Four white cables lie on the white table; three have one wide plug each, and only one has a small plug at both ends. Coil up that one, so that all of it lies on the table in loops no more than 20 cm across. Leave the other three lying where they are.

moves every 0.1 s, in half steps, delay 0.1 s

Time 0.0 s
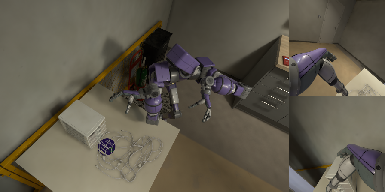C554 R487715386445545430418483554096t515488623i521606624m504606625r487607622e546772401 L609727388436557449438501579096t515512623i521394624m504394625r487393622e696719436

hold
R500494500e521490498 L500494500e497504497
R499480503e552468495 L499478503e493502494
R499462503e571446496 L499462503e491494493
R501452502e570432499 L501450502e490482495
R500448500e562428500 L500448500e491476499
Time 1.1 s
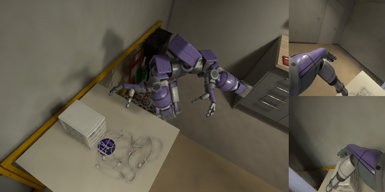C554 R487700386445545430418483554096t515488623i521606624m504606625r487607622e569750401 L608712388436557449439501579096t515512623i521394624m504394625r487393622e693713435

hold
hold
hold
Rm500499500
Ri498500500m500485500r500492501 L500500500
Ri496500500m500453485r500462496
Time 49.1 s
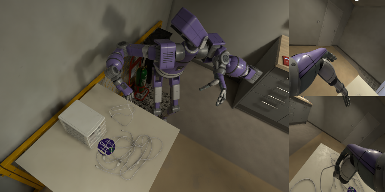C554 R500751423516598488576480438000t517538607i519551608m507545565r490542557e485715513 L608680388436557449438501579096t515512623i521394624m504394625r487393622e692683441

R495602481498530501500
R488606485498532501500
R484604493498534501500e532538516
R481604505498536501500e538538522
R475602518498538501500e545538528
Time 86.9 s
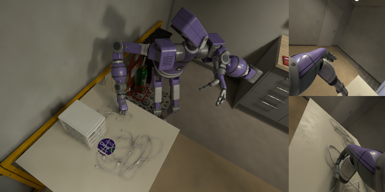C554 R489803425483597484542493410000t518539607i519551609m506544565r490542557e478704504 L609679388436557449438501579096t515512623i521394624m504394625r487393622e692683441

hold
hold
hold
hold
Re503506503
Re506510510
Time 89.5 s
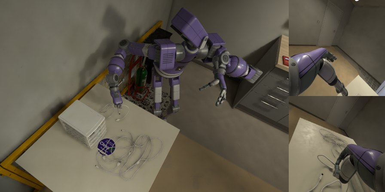C554 R482774423501600493538493408000t518539607i519551609m506544565r490542557e488715518 L608679388436557449438501579096t515512623i521394624m504394625r487393622e692683441

R490464495503496492500
R492476497502498495500
hold
hold
R500500500
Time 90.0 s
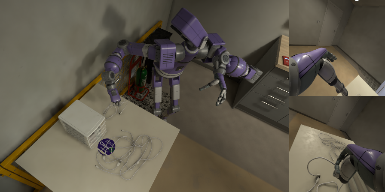C554 R481767422506600495541493409000t518539607i519551609m506544565r490542557e486714516 L609679388436557449438501579096t515512623i521394624m504394625r487393622e692683441

hold
hold
hold
hold
hold
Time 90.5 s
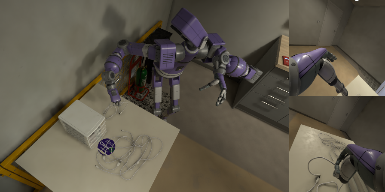C554 R481767422506600495541493409000t518539607i519551609m506544565r490542557e486714516 L609679388436557449438501579096t515512623i521394624m504394625r487393622e692683441

hold
hold
hold
R504502488501498497500
R510504475502498495500
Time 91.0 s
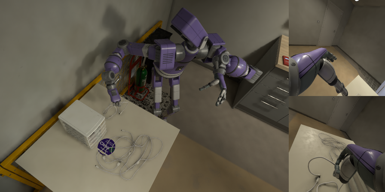C554 R481767422506600495541493409000t518539607i519551609m506544565r490542557e486714516 L609679388436557449438501579096t515512623i521394624m504394625r487393622e692683441

R513510461503496492500
R514520452505494492500
R512530448505494492500
R512538453503494492500
R510544460502492493500
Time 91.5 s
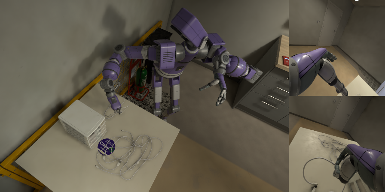C554 R484772411514599500544493411000t518539607i519551609m506544565r490542557e481716504 L609680388436557449438501579096t515512623i521394624m504394625r487393622e692683441

R509548467502490495500e491510448
R507552474503488497500
R506556483501488497500
R506556498498488501500
R506556515495488504500
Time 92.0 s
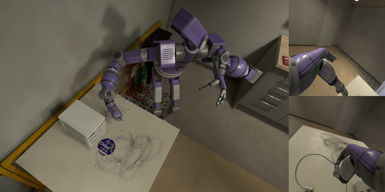C554 R487786404518598503553493416000t518539607i519551609m506544565r490542557e479720490 L608680388436557449438501579096t515512623i521394624m504394625r487393622e692683441

R505550530495488508500
R503546542492488512500
R502540549490490513500
R501532551490492513500
R499526548492494512500e515502545
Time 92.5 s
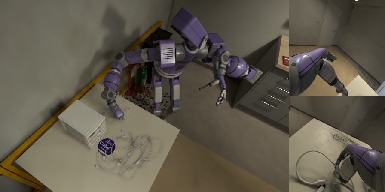C554 R487799413509600498562493422000t518539607i519551609m506544565r490542557e483726495 L609680388436557449438501579096t515512623i521394624m504394625r487393622e692683441

R498520539491496510500
R498514529493498509500
R499510520494498507500
R500506511
hold
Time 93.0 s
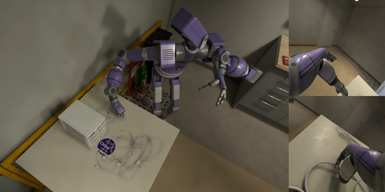C554 R487803421501600491565493424000t518539607i519551609m506544565r490542557e487727505 L609680388436557449438501579096t515512623i521394624m504394625r487393622e692683441

hold
R501494502501506502500
R503488507500514504500
R502484523498518505500
R499482535496522506500
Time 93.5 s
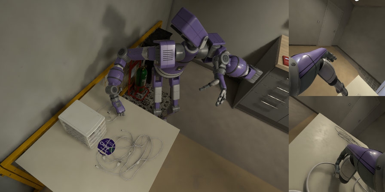C554 R487801423498600491560494420000t518539607i519551609m506544565r490542557e488726508 L608680388436557449438501579096t515512623i521394624m504394625r487393622e692683441

R495486543496524506500
R493492543496524506500
R492498542496526506500
R493504533497526508500
R495512515498518505500
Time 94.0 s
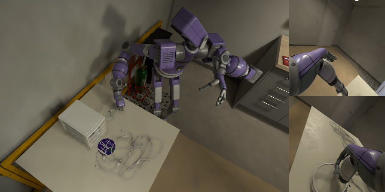C554 R485799433490599489541494409000t518539607i519551609m506544565r490542557e494722523 L609680388436557449438501579096t515512623i521394624m504394625r487393622e692683441

R497518497
R499516487500502500500e495510487
R499510487e491502488
R502504493
hold
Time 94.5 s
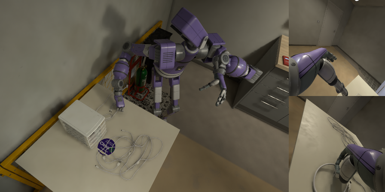C554 R484802432488599489536494407000t518539607i519551609m506544565r490542557e496723523 L608679388436557449438501579096t515512623i521394624m504394625r487393622e692683441

hold
hold
hold
R499490496500508500500
R496478491500516500500
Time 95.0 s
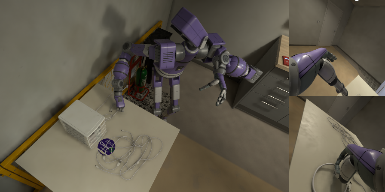C554 R485802432488599489535494407000t518539607i519551609m506544565r490542557e496723523 L608680388436557449438501579096t515512623i521394624m504394625r487393622e692683441

R494462485499526503500
R493452481499534503500
R491450482499538503500
R490456487499536503500
R489464489499536503500
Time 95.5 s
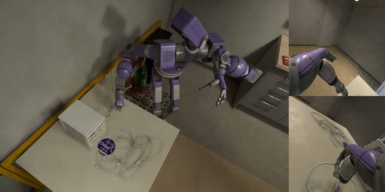C554 R483791428483598492508493401000t518539607i519551609m506544565r490542557e501727526 L609680388436557449438501579096t515512623i521394624m504394625r487393622e692683441

R490472491501538502500
R490476491501538502500
R490476491501538504500
R490476491501538504500
R490476491501536502500
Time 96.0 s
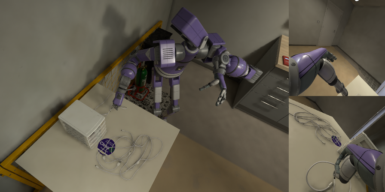C554 R480784426480598499473493404000t518539607i519551609m506544565r490542557e511740523 L609679388436557449438501579096t515512623i521394624m504394625r487393622e692683441

R488478492501536502500
R487480490501538504500
R490484491501538504500
R491488493501536502500
R492490495501536502500
